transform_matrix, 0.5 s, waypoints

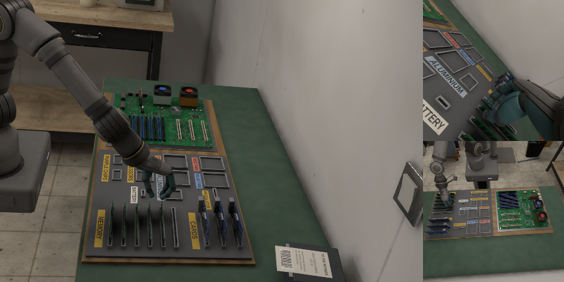R 469 -163 72, 3 -1 -100, 100 1 3, 11, tips 13 28 104, 20 52 106, 5 52 105. Base. Camera 381 -1149 798, 17 85 -49, 98 -12 13
matrix: -0.006 0.999 0.032 0.469 1.000 0.007 -0.012 -0.163 -0.012 0.032 -0.999 0.072; gripper: 0.011; thumb: 0.013 0.028 0.104; index: 0.020 0.052 0.106; middle: 0.005 0.052 0.105
base: 0.000 0.000 0.000

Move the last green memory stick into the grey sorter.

matrix: -0.006 1.000 0.016 0.424 1.000 0.006 -0.009 0.053 -0.009 0.016 -1.000 0.078; gripper: 0.012
